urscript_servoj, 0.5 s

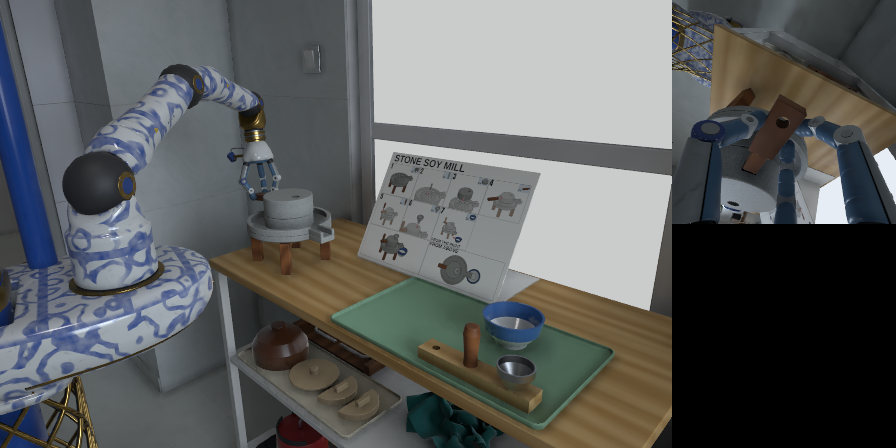R joints -49 59 -8 50 -1 80 38, 491 401 157, -2 -20 -98, 99 12 -4, 30, tips 0 -30 147, 14 13 144, -15 13 144. Torso joints 551. Base. Camera 20 -918 521, 45 84 -32, 87 -48 -4
servoj([-0.8575, 1.0344, -0.1324, 0.8666, -0.0161, 1.3959, 0.6600])
rq_move(201)
set_thumb([0.000, -0.030, 0.147])
set_index([0.014, 0.013, 0.144])
set_middle([-0.015, 0.013, 0.144])
set_torso([0.551])
set_base([0.000, 0.000, 0.0000])

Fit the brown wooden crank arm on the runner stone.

servoj([-0.8149, 0.9296, -0.0995, 1.0385, 0.0035, 1.2741, 0.5683])
rq_move(229)
set_thumb([0.000, -0.016, 0.142])
set_index([0.009, 0.005, 0.141])
set_middle([-0.012, 0.006, 0.142])
